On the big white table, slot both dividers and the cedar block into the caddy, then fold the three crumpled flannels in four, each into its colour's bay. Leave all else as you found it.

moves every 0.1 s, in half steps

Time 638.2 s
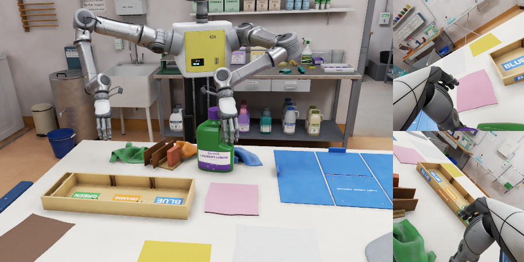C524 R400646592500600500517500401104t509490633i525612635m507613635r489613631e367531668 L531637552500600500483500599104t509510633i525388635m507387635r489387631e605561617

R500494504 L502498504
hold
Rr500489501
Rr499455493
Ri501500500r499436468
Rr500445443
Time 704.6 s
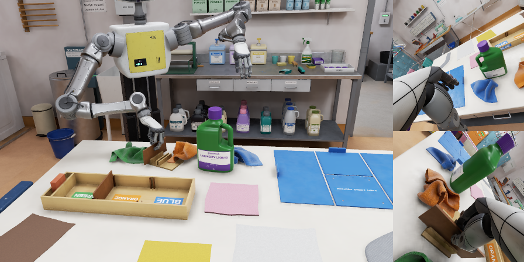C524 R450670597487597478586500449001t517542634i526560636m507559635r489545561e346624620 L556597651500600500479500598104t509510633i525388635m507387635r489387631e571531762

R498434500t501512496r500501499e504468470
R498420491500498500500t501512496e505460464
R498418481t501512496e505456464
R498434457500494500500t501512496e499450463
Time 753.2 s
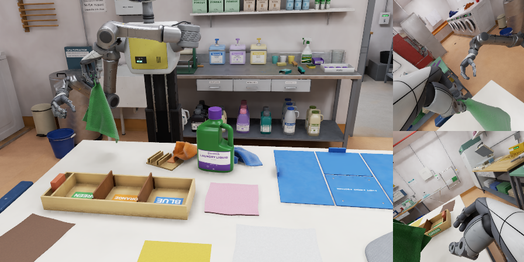C524 R339635636573543447441500419032t515527635i525575636m507575635r489575631e359656749 L388590608500600500595500469000t517457635i525443637m506445636r489449632e495546622

Lt503474489
Lt503474489
Lt503474489
Lt503474489
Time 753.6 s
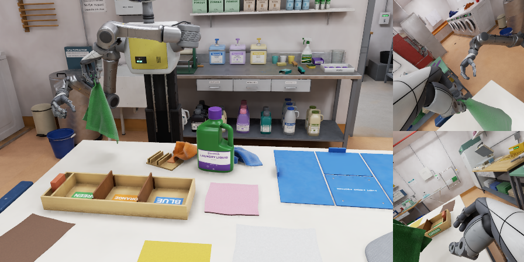C524 R339635636573543447441500419032t515527635i525575636m507575635r489575631e359656749 L388590608500600500595500469000t517457635i525443637m506445636r489449632e495546622

Lt503474489
Lt503474489
Lt503474489
Lt503474489
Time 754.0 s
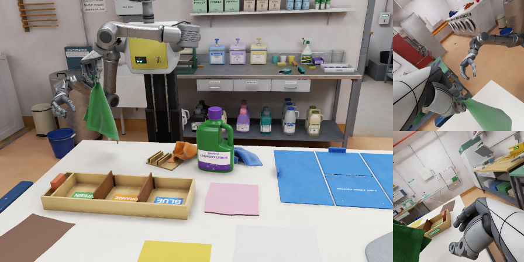C524 R339635636573543447441500419032t515527635i525575636m507575635r489575631e359656749 L388590608500600500595500469000t517457635i525443637m506445636r489449632e495546622

Lt503474489
Lt503474489
Lt503474489
Lt503474489
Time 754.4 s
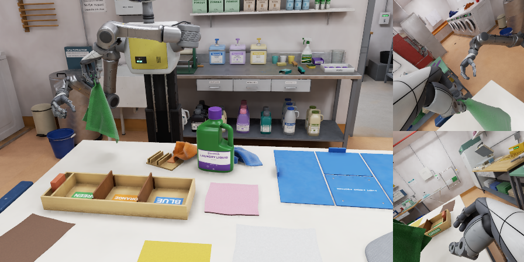C524 R339635636573543447441500419032t515527635i525575636m507575635r489575631e359656749 L388590608500600500595500469000t517457635i525443637m506445636r489449632e495546622

Lt503474489
Lt503474489
Lt503474489
R503498497498496501500t500502500i500498500m500498500r500498500 Lt503474489
